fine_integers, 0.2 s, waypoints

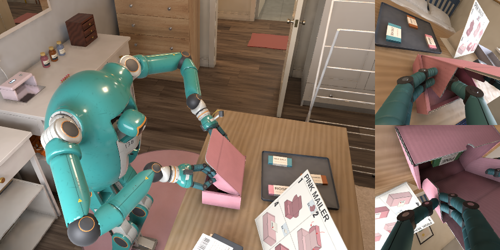R 497 -71 141, 79 48 -38, -32 86 40, 0, tips 0 -6 145, 12 10 147, -12 11 147. L 495 140 128, 71 -47 -52, -21 -85 48, 8, tips 0 15 146, 12 -8 147, -12 -12 147. Base. Camera 690 -886 1061, -26 74 -62, 95 31 -2
49737,-7109,14143,-895,20208,6449,0,0,-580,14510,1151,958,14664,-1151,1093,14663,49515,14042,12778,23464,121,11010,809,0,1516,14630,1151,-775,14653,-1152,-1231,14730,0,0,0

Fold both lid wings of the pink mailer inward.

49935,-7062,14097,-905,20230,6434,0,0,190,14209,1152,82,14260,-1152,110,14280,49687,14179,12491,23448,106,10956,1447,0,1816,14530,1152,-1275,14653,-1152,-1631,14730,3,11,0
